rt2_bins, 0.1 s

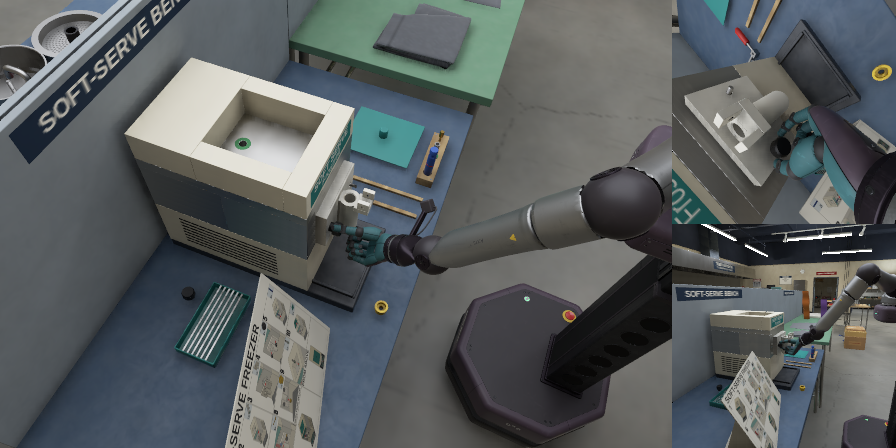R 656 283 254, 100 8 -1, 2 -33 -94, 21, tips 9 21 124, 22 70 126, 6 45 71, -10 42 62, -21 41 56. Base. Camera 443 847 1188, 20 -51 -83, -90 -43 4

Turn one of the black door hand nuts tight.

0 128 128 128 128 128 128 232 128 129 128 127 127 128 128 128 128 128 128 128 128 128 128 128 128 128
